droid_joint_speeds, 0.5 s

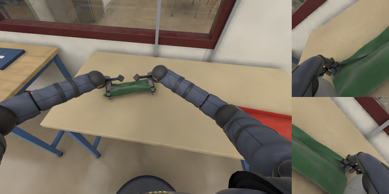R joints 46 23 -53 83 22 -71 46, 643 -127 14, 1 -1 -100, 100 0 1, 79, tips 15 0 124, 21 93 125, 3 94 125, -13 94 121, -27 93 108. L joints 69 29 -88 81 38 -60 67, 647 117 15, 1 0 -100, -100 -1 -1, 83, tips 15 2 124, 21 -95 126, 4 -96 125, -13 -96 121, -28 -97 106. Torso joints 683. Base. Camera 123 -12 588, 61 -10 -79, -16 -99 0

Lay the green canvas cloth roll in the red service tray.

[0.00, 0.00, 0.00, -0.01, 0.00, 0.01, 0.00, 0.31, 0.000, 0.014, 0.002, 0.000, -0.009, 0.000, 0.001, -0.011, 0.001, 0.000, -0.009, 0.000, -0.001, -0.017, 0.006, -0.01, -0.01, 0.00, -0.03, -0.01, 0.02, 0.00, 0.25, 0.000, -0.012, 0.000, 0.000, 0.008, 0.000, 0.000, 0.009, -0.001, 0.000, 0.009, 0.000, 0.000, 0.007, 0.004, -0.001, 0.000, 0.000, 0.000]
